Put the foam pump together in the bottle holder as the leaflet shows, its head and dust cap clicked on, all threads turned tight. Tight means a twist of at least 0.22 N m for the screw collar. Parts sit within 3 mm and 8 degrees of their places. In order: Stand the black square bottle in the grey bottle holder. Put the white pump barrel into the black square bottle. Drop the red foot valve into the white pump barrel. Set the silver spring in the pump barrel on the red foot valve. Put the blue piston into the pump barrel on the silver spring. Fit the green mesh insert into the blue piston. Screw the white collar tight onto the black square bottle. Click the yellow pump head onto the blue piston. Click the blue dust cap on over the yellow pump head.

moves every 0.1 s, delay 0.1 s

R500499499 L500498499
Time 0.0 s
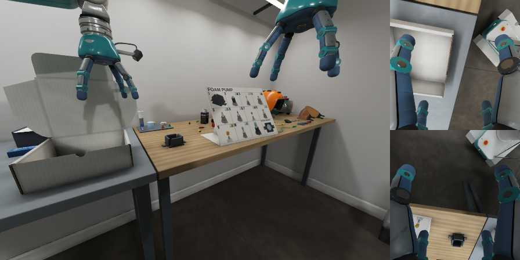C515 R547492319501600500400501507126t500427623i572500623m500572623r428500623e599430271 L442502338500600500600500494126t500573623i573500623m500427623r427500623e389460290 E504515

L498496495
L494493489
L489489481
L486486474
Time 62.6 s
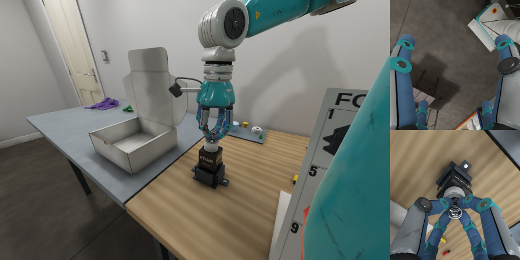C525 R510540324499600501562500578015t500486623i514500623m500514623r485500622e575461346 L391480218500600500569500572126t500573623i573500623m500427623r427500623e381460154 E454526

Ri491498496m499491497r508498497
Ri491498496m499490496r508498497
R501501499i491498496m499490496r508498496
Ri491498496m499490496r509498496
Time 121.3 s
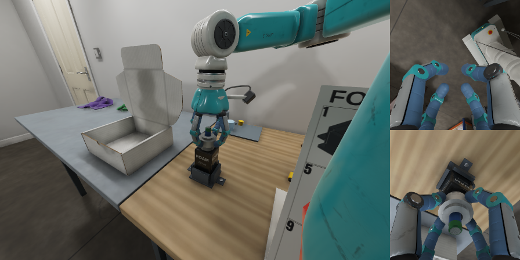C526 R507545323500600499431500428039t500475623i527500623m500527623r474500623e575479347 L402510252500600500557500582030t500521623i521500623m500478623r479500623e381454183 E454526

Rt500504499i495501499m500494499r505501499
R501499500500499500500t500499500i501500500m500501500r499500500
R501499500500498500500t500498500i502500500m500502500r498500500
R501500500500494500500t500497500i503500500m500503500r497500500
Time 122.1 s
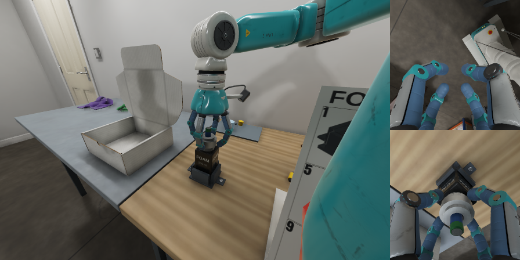C526 R507545323501600500470500405053t500467623i534500623m500534624r467500624e574478348 L402510252500600500557500582030t500521623i521500623m500478623r479500623e381454183 E454526

R500498499500442500500e499495501
R500499499501443500500
R500499499501442500500
R500499499501442500500
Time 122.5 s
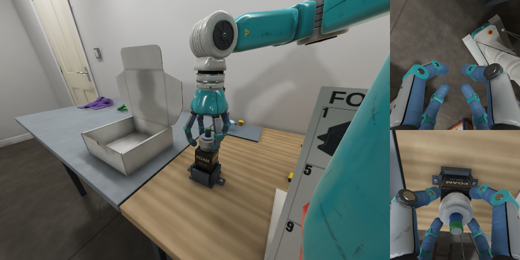C526 R507545323501600500543499410057t500465623i535500623m500535623r465500624e573477348 L402510252500600500557500582030t500521623i521500623m500478623r479500623e381454183 E454526

R500499499500442501500
R500499498500442500500e499494501
R501499498501443500500
R501498499501442500500
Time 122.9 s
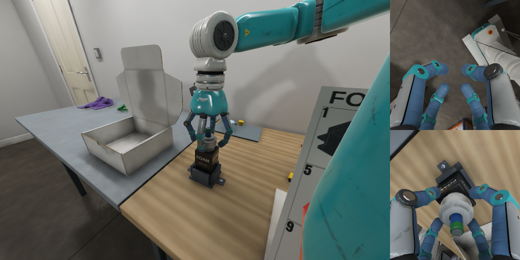C526 R507545323501600501599499484057t500465623i535500623m500535623r465500624e572475348 L402510252500600500557500582030t500521623i521500623m500478623r479500623e381454183 E454526

R501498500500442500500
R501498499500442500500
R501499499501442501500
R501499499501442501500e501495500
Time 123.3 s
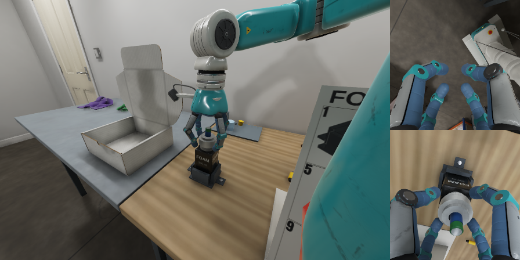C526 R507545323500600501583499556057t500465623i535500623m500535623r465500624e573474348 L402510252500600500557500582030t500521623i521500623m500478623r479500623e381454183 E454526

R502499500501442500500
R501499500501443500500
R501499500500443500500
R501499500500442499500
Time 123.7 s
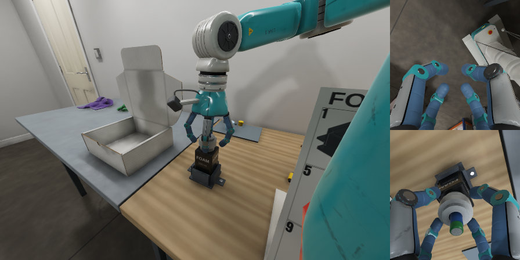C526 R507545323499600501501499600057t500465623i535500623m500535623r465500624e573473348 L402511252500600500557500582030t500521623i521500623m500478623r479500623e381455183 E454526

R501499500501442500500e499494500
R501499500501443500500
R501498500501443500500
R501499500500442500500
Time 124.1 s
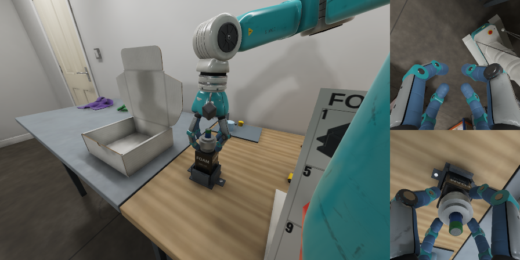C526 R508546323499600500432500573057t500465623i535500623m500535623r465500624e573472348 L402511252500600500557500582030t500521623i521500623m500478623r479500623e381455183 E454526

R500498501500442500500
R500498500501446500500
R500499499501466500500
hold
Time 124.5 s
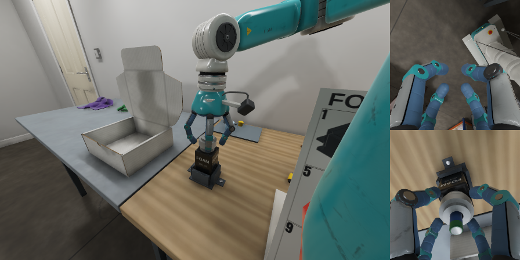C526 R508546323500600499400500499057t500465623i535500623m500535623r465500624e573471348 L402511252500600500557500582030t500521623i521500623m500478623r479500623e381455183 E454526

hold
R501499500500500500500
hold
hold
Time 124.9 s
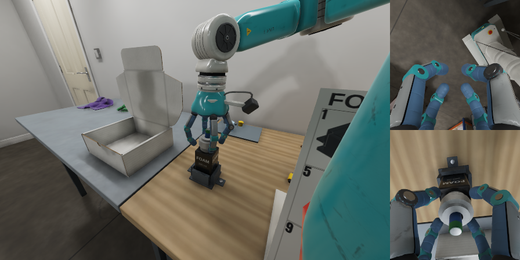C526 R508546323500600499401500487057t500465623i535500623m500535623r465500624e573471348 L402511252500600500557500582030t500521623i521500623m500478623r479500623e381455183 E454526

R501498499500501500500t500505500i496500500m500495500r505500500
Ri495500500m500494500r506500500
R500498499500502500500t500505500i495500500m500494500r506500500
R500499500t500505500i495500500m500494500r506500500
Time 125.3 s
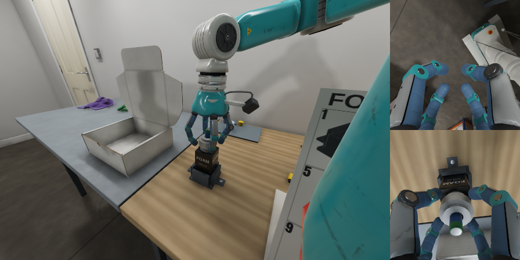C526 R508546323500600499401500488048t500469623i531500623m500531624r469500624e573471348 L402511252500600500557500582030t500521623i521500623m500478623r479500623e381455183 E454526

R500499500500501500500t500505500i495500500m500494500r506500500
R501499499500505500500t500505500i495500500m500497500r506500500
R501500499500522500500t500502499i498500499m500497499r503500499
R501501499500541500500t500505498i492500498m500490497r509500497e500501500
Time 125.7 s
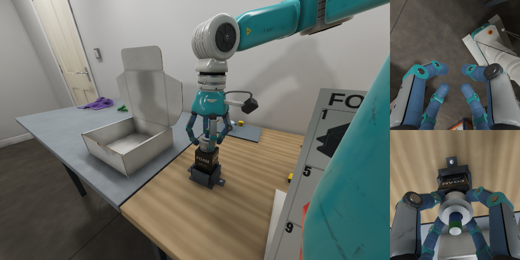C526 R508546323500600499400500493042t500473624i529500624m500529624r473500624e573471348 L402511252500600500557500582030t500521623i521500623m500478623r479500623e381455183 E454526

R501501499499551500500t500509496i486500495m500484494r514500494
R501500499499554500500t500511496i484500494m500482493r516500493
R501500499500556500500
R500500499500556500500r515500494
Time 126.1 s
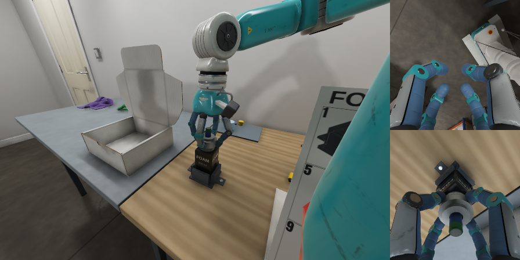C526 R508545323499600499425500566040t500474623i528500623m500527623r474500623e573472348 L402510252500600500557500582030t500521623i521500623m500478623r479500623e381454183 E454526

R500500499499556500500e499501500
R500500499499556500500m500484494
R500499499500556500500
R500499499500555500500
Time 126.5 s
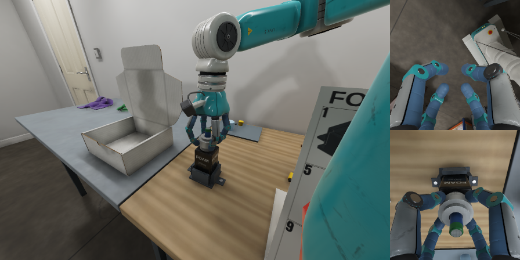C526 R508546323499600500488500599040t500474623i528500623m500527623r474500623e573472348 L402510252500600500557500582030t500521623i521500623m500478623r479500623e381454183 E454526

R500500499500556501500
R500500500500556501500
R500499500499556500500e497502500
R500499500499556500500
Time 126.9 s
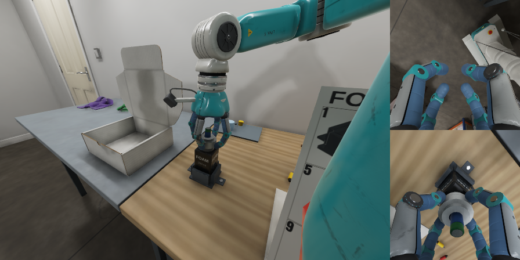C526 R507546323499600501565499576040t500474623i528500623m500527623r474500623e573475348 L402510252500600500557500582030t500521623i521500623m500478623r479500623e381454183 E454526

R500499500499556500500
R500499500500555500500
R500499501500555500500
R500499501500556500500e499502500
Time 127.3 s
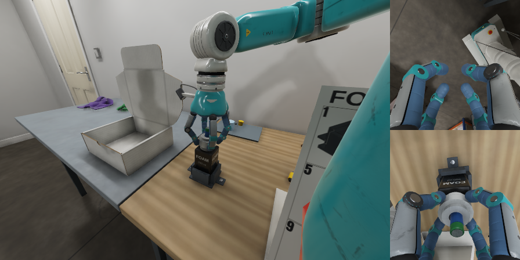C526 R507546323501600501600499504040t500474623i528500623m500527623r474500623e573476348 L402510252500600500557500582030t500521623i521500623m500478623r479500623e381454183 E454526

R500499501499556500500
R500499500499556501500
R501500500500556500500
R501499500500556500500
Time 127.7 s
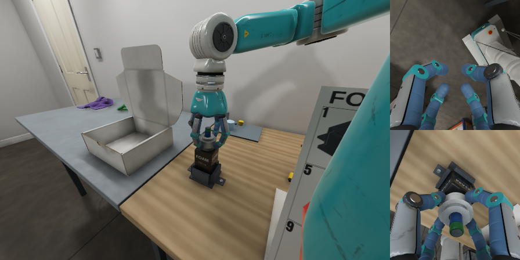C526 R507546323501600500570499429040t500474623i528500623m500527623r474500623e573477348 L402510252500600500557500582030t500521623i521500623m500478623r479500623e381454183 E454526

R501499501500556500500e502500500
R501499501500556500500
R501499501500557500500
R502499501499556500500
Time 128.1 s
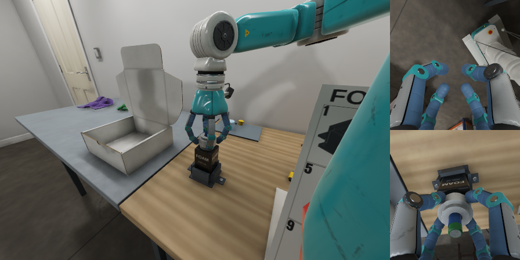C526 R507545323501600500486500401040t500474623i527500623m500528623r473500623e574478348 L402510252500600500557500582030t500521623i521500623m500478623r479500623e381454183 E454526

R501499500499546500500m501482493r516500494
R501499500500534500500
R501499500500519500500
hold
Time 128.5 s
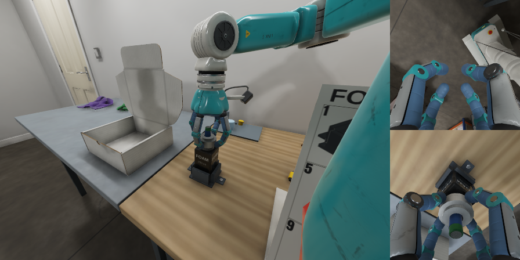C526 R507545323500600499434500425040t500475623i527500623m500528623r474500623e575479347 L402510252500600500557500582030t500521623i521500623m500478623r479500623e381454183 E454526

R501499500500503500500
hold
hold
Rt500507498i489501497m500487496r512501496
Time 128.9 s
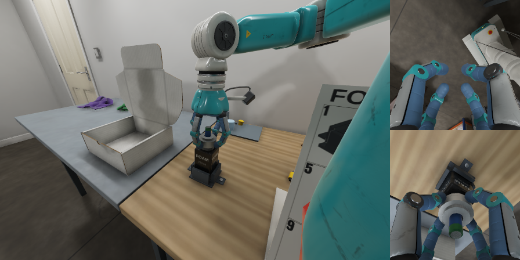C526 R507545323500600499432499426040t500475623i527500623m500528623r474500623e575479347 L402510252500600500557500582030t500521623i521500623m500478623r479500623e381454183 E454526

R501499500500501500500t500502499i496500499m500495499r504500499
Rt500499500i501500500m500501500r499500500
R501498500500501500500t500498500i502500500m500502500r498500500
R501490500500502500500t500497500i503500500m500503500r497500500
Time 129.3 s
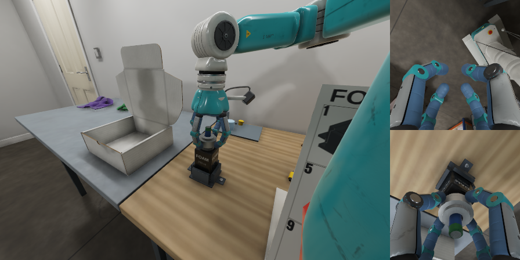C526 R508545323500600499433499426043t500473623i528500623m500530624r472500623e575479347 L402510252500600500557500582030t500521623i521500623m500478623r479500623e381454183 E454526

R500479500
R500467499
R503460501500496500500t500499500i499500500m500499500e505475498 Le500500501
R511465515500483500500t500499500i499500500
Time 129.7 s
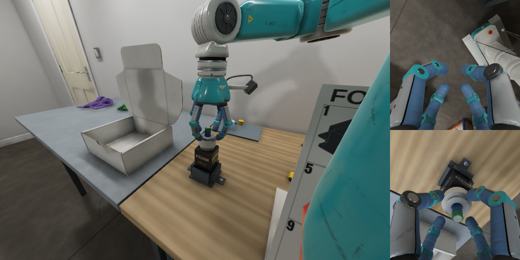C526 R507537323500600499432499427048t500471623i531500623m500532624r470500623e575475347 L402510252500600500557500582030t500521623i521500623m500478623r479500623e381454183 E454526

R519476529501470500500i499500500
R523491535501464500500t500499500i501500500
R523502536500462500500i501500500
R521508534500461500500
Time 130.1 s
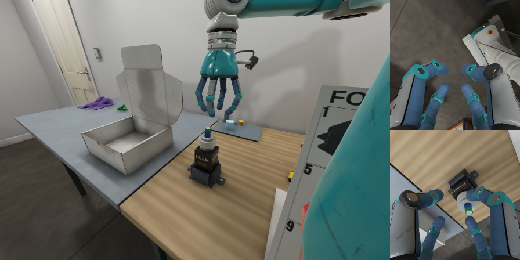C526 R515528336500600499469500405048t500470623i530500623m500531624r469500624e588464341 L402510252500600500557500582030t500521623i521500623m500478623r479500623e381455183 E454526

R520510532501461500500
R519510531501461500500
R519509530501462500500
R518508528501462500500
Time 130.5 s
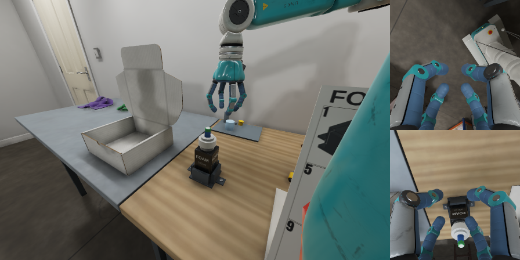C526 R524532350501600499526499403048t500469623i531500623m500531624r469500624e594463338 L402510252500600500557500582030t500521623i521500623m500478623r479500623e381454183 E454526

R518509527501461500500
R517508527501461500500
R517508527501461500500
R517508527501461500500
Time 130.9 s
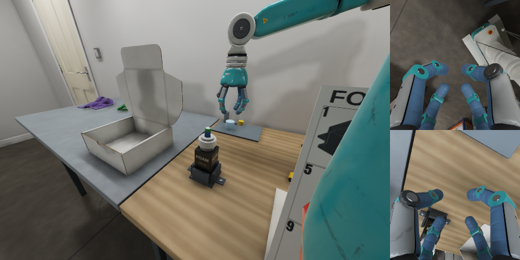C526 R531536361501600500569499427048t500469623i531500623m500531624r469500624e596462337 L402510252500600500557500582030t500521623i521500623m500478623r479500623e381454183 E454526

R517508527500462500500
R517508527500461500500
R517508527501461500500e499501501
R517509527501462500500
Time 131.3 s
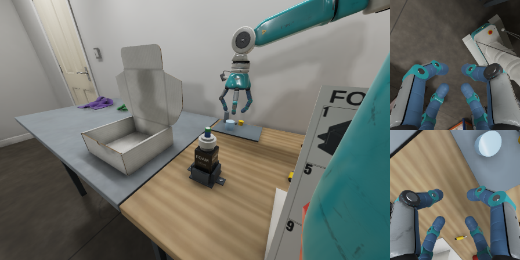C526 R539541374501600500599499484048t500469623i531500623m500531624r469500624e596464337 L402510252500600500557500582030t500521623i521500623m500478623r479500623e381454183 E454526

R517508528501462500500
R519509528500461500500
R519509529500461500500
R519510530501461500500
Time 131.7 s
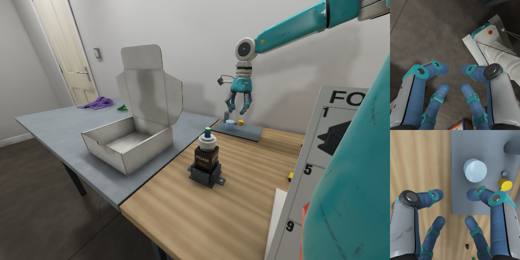C526 R547545386500600500592500539048t500469623i531500623m500531624r469500624e594468338 L402510252500600500557500582030t500521623i521500623m500478623r479500623e381455183 E454526

R520510531501461500500
R521513533501461500500
R521518532501463500500
R518523528501467500500
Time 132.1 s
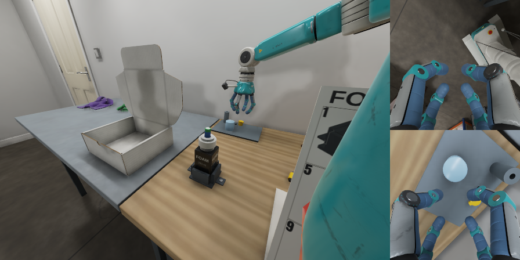C526 R554550399500600500562500579048t500469623i531500623m500531624r469500624e591473341 L402510252500600500557500582030t500521623i521500623m500478623r479500623e381455183 E454526

R514525522501472500500
R509523513501480500500
R504518505500488500500
R502509501
